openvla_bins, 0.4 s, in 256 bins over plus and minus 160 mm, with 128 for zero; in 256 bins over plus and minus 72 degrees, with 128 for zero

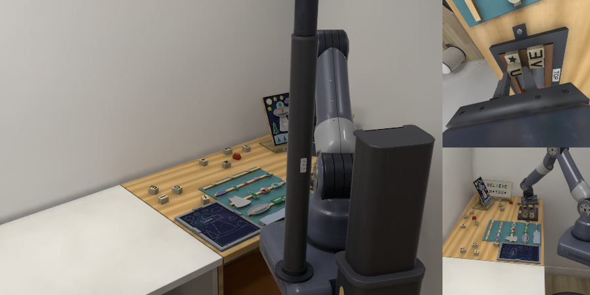R 376 86 1807, 34 87 36, -61 -9 79, 28. Base. Camera 844, -1 -92 -39

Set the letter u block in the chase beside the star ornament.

127 129 130 131 127 130 46 128 128 128
